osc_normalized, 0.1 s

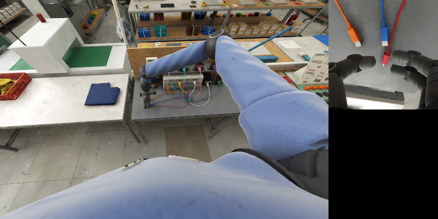R 707 120 38, 1 12 -99, -99 -12 -3, 27, tips 0 -25 159, 15 25 160, -15 25 160. Base. Camera 127 -8 876, 52 -3 -85, -6 -100 0

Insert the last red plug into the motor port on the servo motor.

[-0.012, 0.006, -0.036, 0.000, 0.000, 0.000, 0.75, 0.000, 0.000, 0.000, 0.000, -0.013, 0.000, 0.000, -0.012, 0.000, 0.000, 0.000, 0.000]
